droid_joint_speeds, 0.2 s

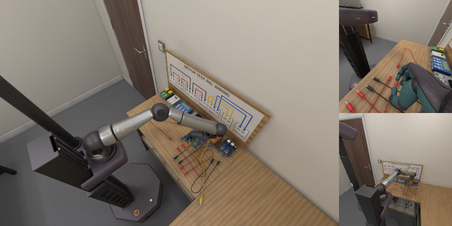R joints 15 84 -47 41 -126 -115 47, 495 -226 930, -49 -7 -87, -13 99 0, 10, tips 18 29 106, 17 65 108, 6 43 74, -10 40 66, -21 39 60. Torso joints 778. Base. Camera 174 -523 1862, 33 50 -80, 78 -62 -7

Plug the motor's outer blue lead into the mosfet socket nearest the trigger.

[-0.21, 0.03, 0.12, -0.09, 0.29, 0.11, 0.57, 0.90, 0.000, 0.000, 0.000, 0.000, 0.000, 0.000, 0.000, 0.000, 0.000, 0.000, 0.000, 0.000, 0.000, 0.000, 0.000, 0.000, 0.000, 0.000, 0.00]
